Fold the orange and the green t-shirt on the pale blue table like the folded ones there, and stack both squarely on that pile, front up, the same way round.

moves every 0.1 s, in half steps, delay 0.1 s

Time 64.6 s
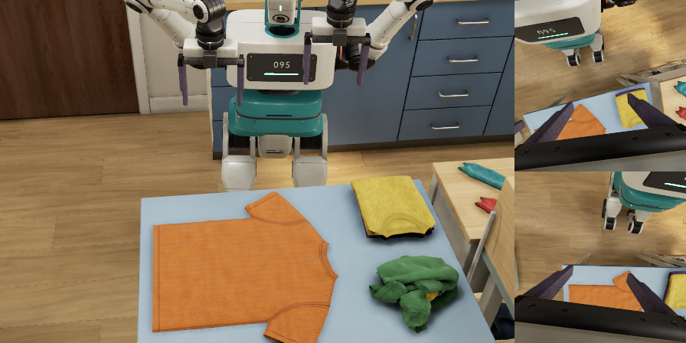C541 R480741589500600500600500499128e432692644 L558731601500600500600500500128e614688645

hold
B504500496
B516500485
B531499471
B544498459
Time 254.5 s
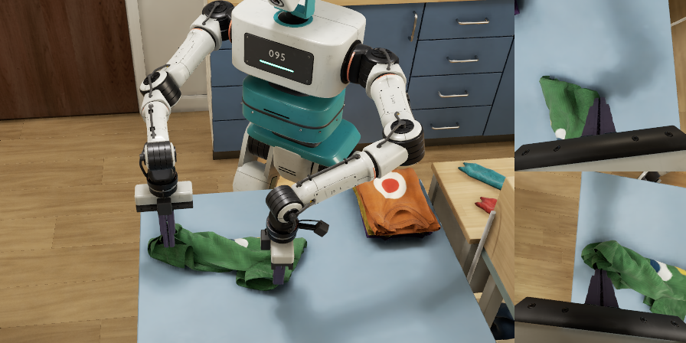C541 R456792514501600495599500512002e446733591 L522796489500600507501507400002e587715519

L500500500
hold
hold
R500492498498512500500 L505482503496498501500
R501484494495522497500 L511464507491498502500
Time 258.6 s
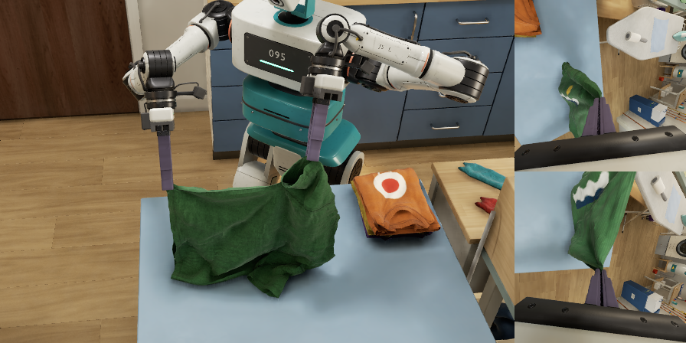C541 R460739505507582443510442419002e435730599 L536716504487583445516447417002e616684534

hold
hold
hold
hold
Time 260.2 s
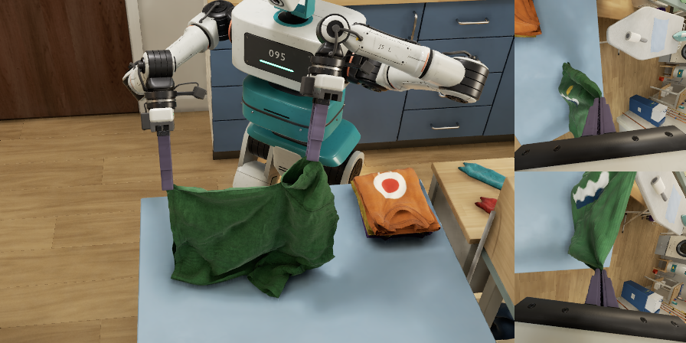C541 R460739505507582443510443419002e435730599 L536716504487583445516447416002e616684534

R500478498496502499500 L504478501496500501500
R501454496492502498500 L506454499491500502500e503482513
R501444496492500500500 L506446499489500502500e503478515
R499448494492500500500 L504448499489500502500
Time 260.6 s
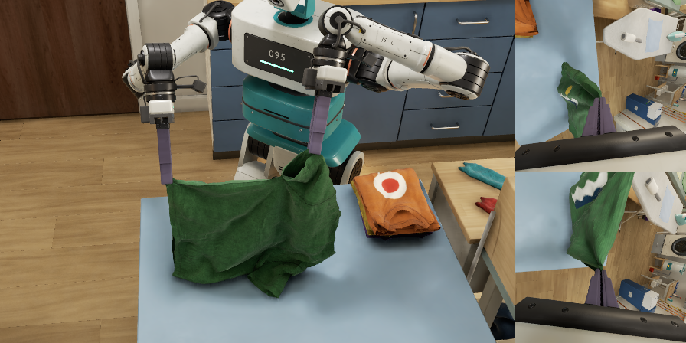C541 R460732504507580440509440421002e435728598 L537710504486580442516444419002e617683535

R500450492490500498500 L505450497489500504500
R502452490490500498500 L505450495489500504500
R502450490490500500500e500476498 L506450493489498502500
R501452488490500500500e498472500 L506452493489498502500
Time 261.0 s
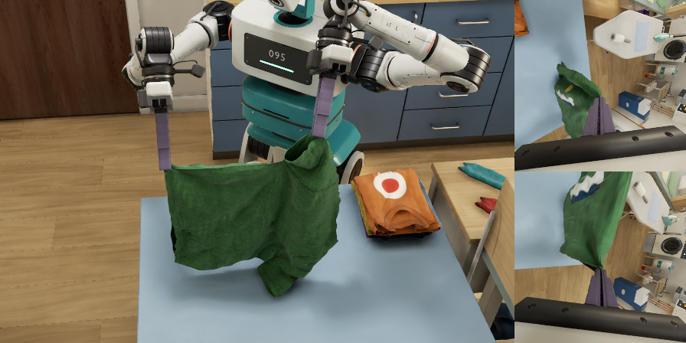C541 R460721502508575435509434425002e435723597 L538698503484575436517438423002e617680537

R499454487490500498500e500476498 L503454495489500504500
R501454488490500498500 L503454495489500504500
R503454486490500500500 L504454491489500502500
R502456484490500500500 L505454489490500500500
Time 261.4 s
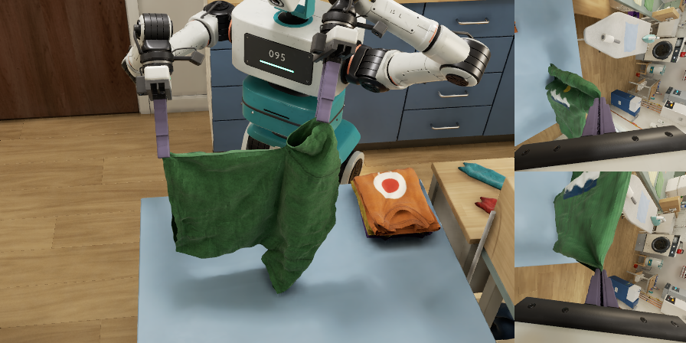C541 R460711500509571430508429430002e436718596 L539688502483570430519433428002e617677539

R502456482490500500500 L506456485492500500500
R502456482488500499500 L504458482491500502500
R503458480488502499500 L504460481489498502500e500488508
R501460478490502498500 L505460477489498502500e500488508
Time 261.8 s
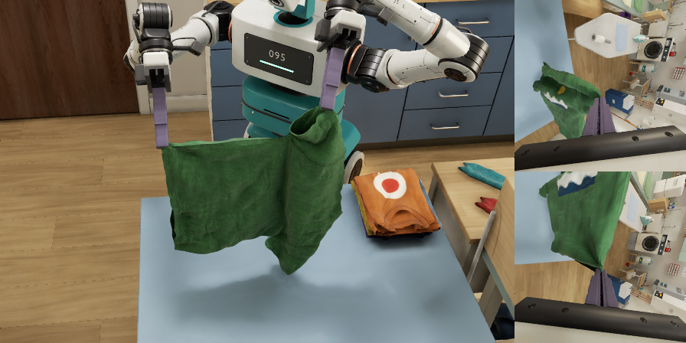C541 R461701496509565424508424436002e438713595 L540679498483565426519429433002e616675540

R501460476490500498500 L506460475491500502500e499492506
R504462474488500499500 L506460473491500502500
R502462472488500499500 L505462470489500502500
R504464474490500500500 L504464472490500500500
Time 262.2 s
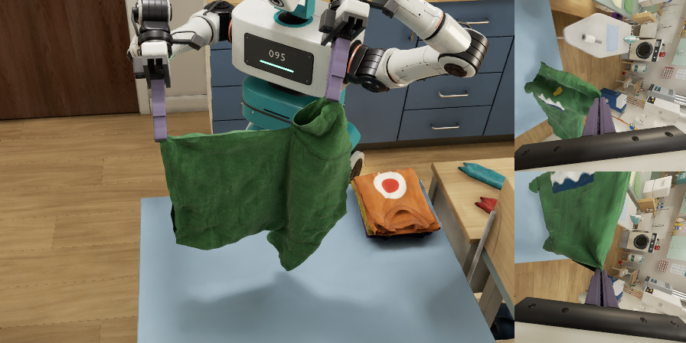C541 R461693490509559420507419442002e441709594 L542670493482560422520425438002e615673541

R502478484 L504478482
hold
R500500500498500500500
hold
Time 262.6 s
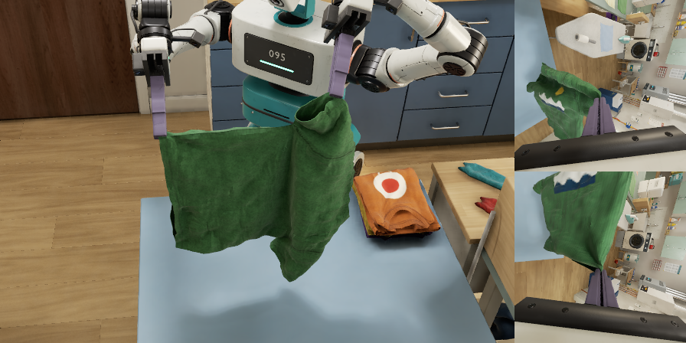C541 R462689487510556418507417444002e443706593 L542666489483557420520422440002e615672541

hold
hold
hold
hold
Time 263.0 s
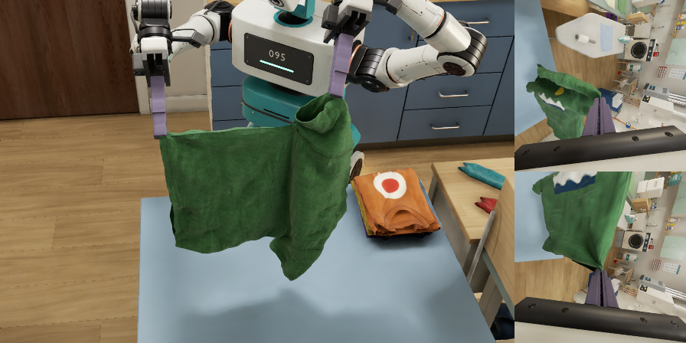C541 R462689487510556417506417445002e443706593 L542666489483557420520422440002e615672541

hold
hold
hold
hold
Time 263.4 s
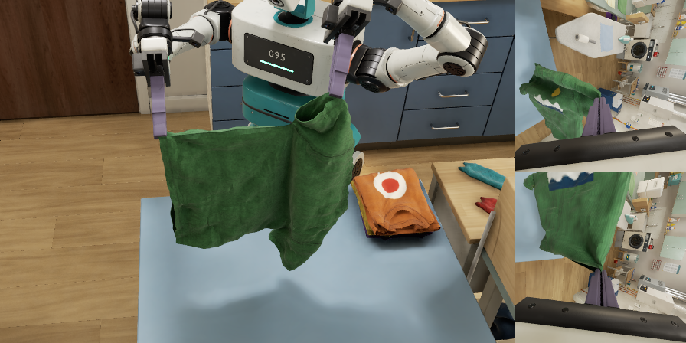C541 R462689487510556418506417445002e443706593 L542666489483557420520422440002e615672541

hold
hold
hold
hold
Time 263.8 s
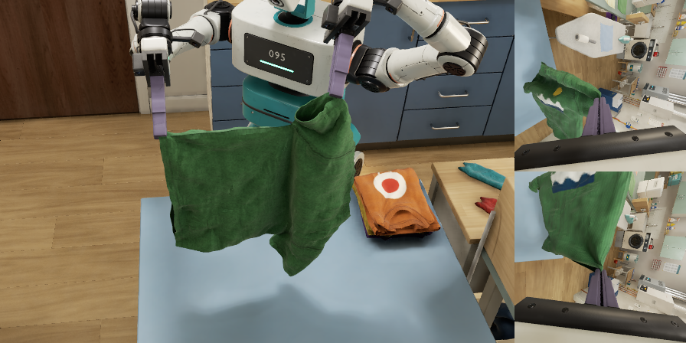C541 R462689487510556418506417445002e443706593 L542666489483557420520422440002e615672541

hold
hold
hold
hold
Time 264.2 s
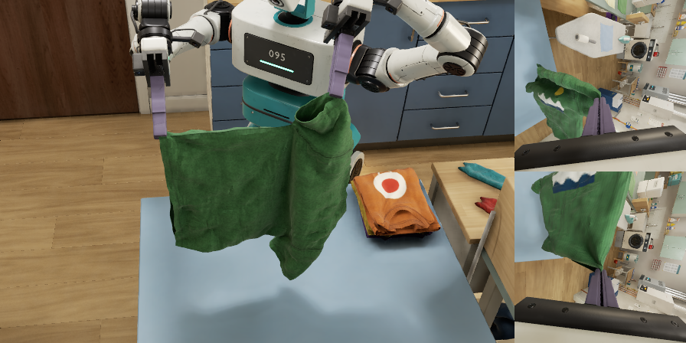C541 R462689487510556418506417445002e443706593 L542666489483557420520422440002e615672541

hold
hold
hold
hold
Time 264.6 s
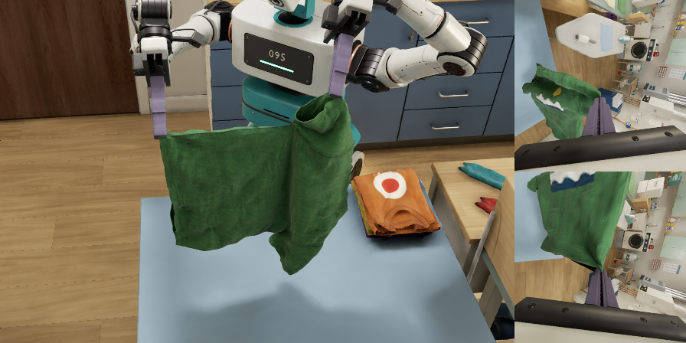C541 R462689487510556418506417445002e443706593 L542666489483557420520422440002e615672541

hold
hold
hold
hold
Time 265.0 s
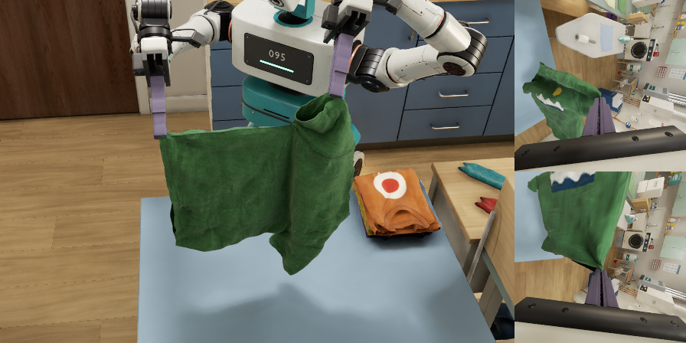C541 R462689487510556418506417445002e443706593 L542666489483557420520422440002e615672541

hold
hold
hold
hold
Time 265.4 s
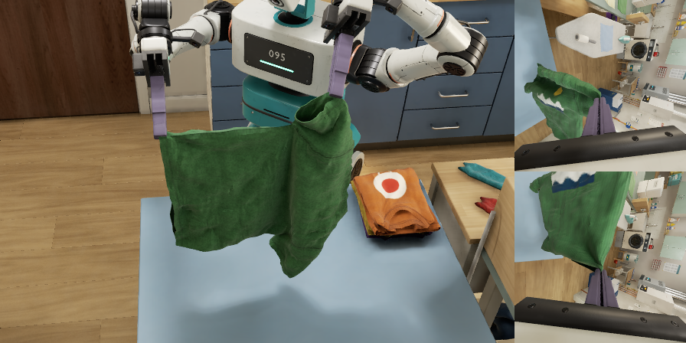C541 R462689487510556418506417445002e443706593 L542666489483557420520422440002e615672541

hold
R498498500 L498500500
R496498501 L496500499 B500500501
R496500501 L494500499 B500500503
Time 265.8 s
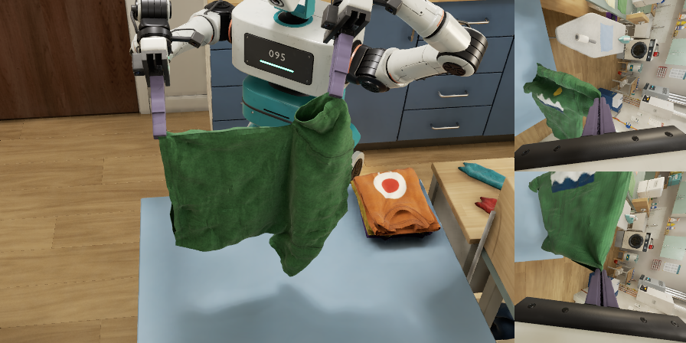C541 R461689487510556418507417445002e443706593 L542666489483557420520422440002e614672541

R493500503 L494500499 B499500506
R491500502500502500500 L492500498500502502500 B499500508
R489500504 L490498500 B499500509
R484500507500504500500 L484498498500504500500 B499500511
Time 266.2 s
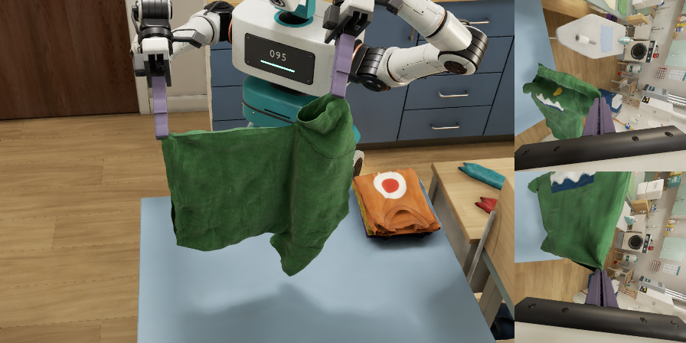C541 R463689487511556418507417445002e443706592 L543666489483557420522423441002e615672543

R477500509500504500500 L478500497 B498500513
R475500509500504500500 L476500497500504500500 B498500515
R473500510500506500500 L472500498500506500500 B498500517
R469500511500506500500 L468500497500506500500 B498500518
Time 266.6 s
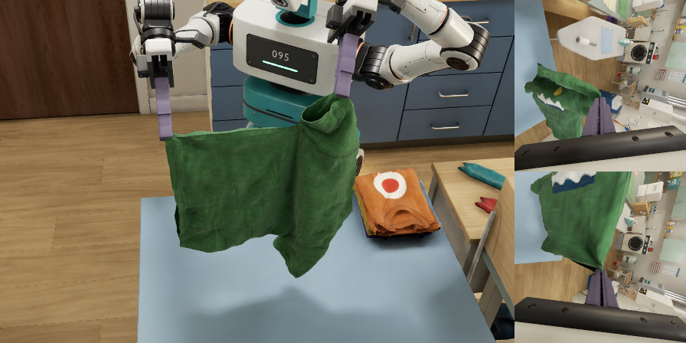C541 R465689486512556418508417445002e443707590 L545666490484557420522423440002e617671545

R462500514500506500500 L464500496500506500500 B498500519
R460500515500508500500 L462500497498508500500 B498500520
R457500517500508500500 L460500495498508502500e482492498 B498500522
R459498517500508500500 L458498495500508502500 B498500522
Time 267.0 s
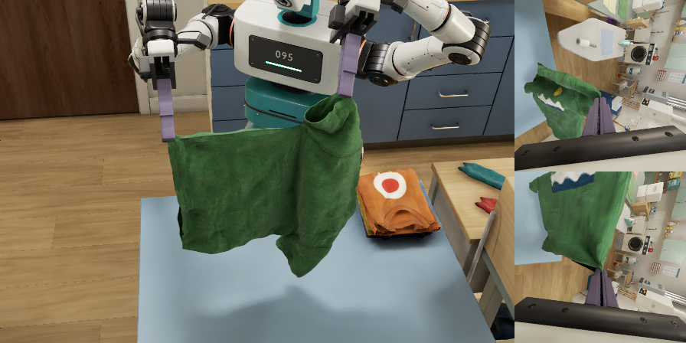C541 R466689485512556418508417445002e443708587 L547666490485557419522422441002e618670549

R455500518500508500500 L454498496500508500500 B497500523
R450500519500508500500 L450500495500510500500 B497500523
R448500521500510500500e469504520 L452500495500510500500 B497500523
R450500519500510500500 L452500495500510500500 B498500523
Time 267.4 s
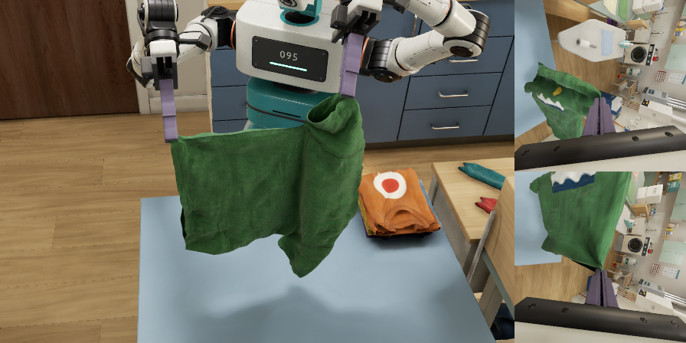C541 R467689485513556418509417445002e442710584 L547666490485558420523423441002e619669555

R450500519500508500500 L450500495498508502500 B498500524
R448500519500508500500 L450500495498508502500 B498500523
R448500521500510500500 L450500495500510500500 B497500522
R450498521500510500500 L450498495500510500500e470490495 B497500522
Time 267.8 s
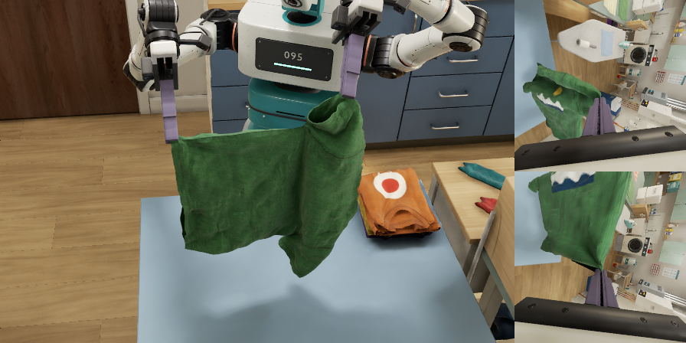C541 R467689484513556418509417445002e440711581 L548666489486557419523423441002e619668559

R450500519500508500500 L451498497498508500500 B498500521
R452502520500508500500 L454498496498508500500 B498500519
R453502518500508500500 L454502494500508500500 B498500518
R457498517500508500500 L458500496500508502500 B498500517
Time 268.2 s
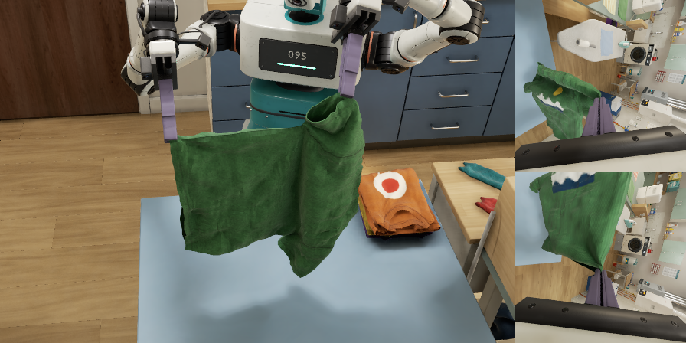C541 R467689485513556418508417445002e439713579 L547666489486557419522423441002e618666563

R461498518500508500500 L462498497500508502500 B498500516
R463500516500508500500 L466498498500508500500 B498500514
R464500514500506500500 L466500498500506500500 B499500512
R468500513500506500500 L468500497498506500500 B499500510
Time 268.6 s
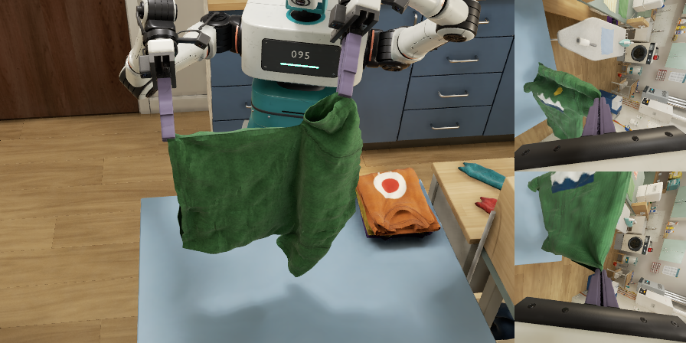C541 R466689486512556418508417445002e438714577 L546666490484558420522423440002e617666566

R473502512 L474500496 B499500508
R479500510500504500500 L480500499500504500500 B499500505
R482498508500504500500 L481498502 B500500503
R484498507 L486500499500502500500
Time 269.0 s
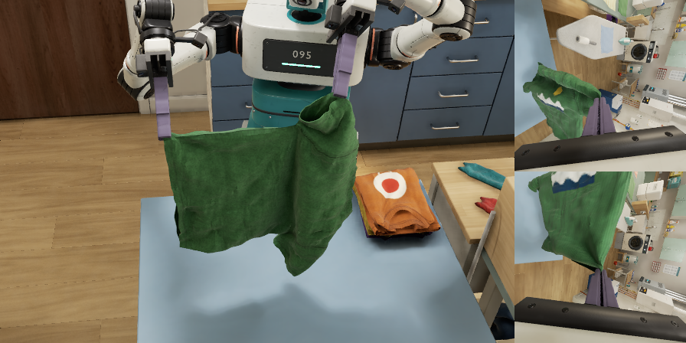C541 R463689487511556418507417445002e437715577 L544666490483557420521423440002e615666567

R489500504500502500500 L490500500e497496503
R495500503 L494500501e499496506
R497500503 L498498502500502500500
hold
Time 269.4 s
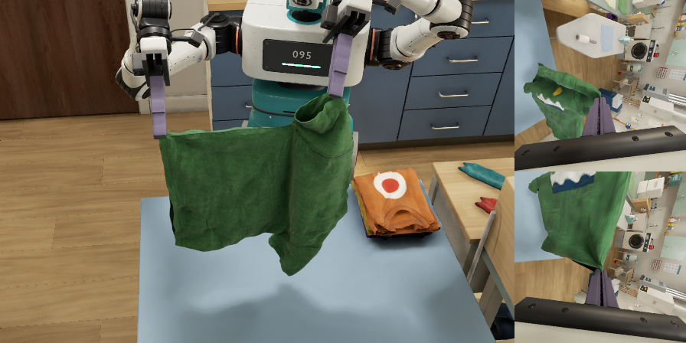C541 R461689487510556418506417444002e436715578 L542666490483557420521423440002e614666568

hold
L500500500
hold
hold
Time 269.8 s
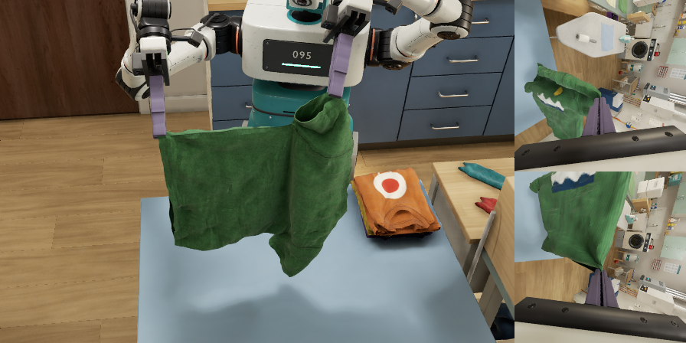C541 R461689488510556418506417444002e436715578 L542666489482558420520423440002e614666568

hold
hold
hold
R501498486498500502500 L503502486498500500500
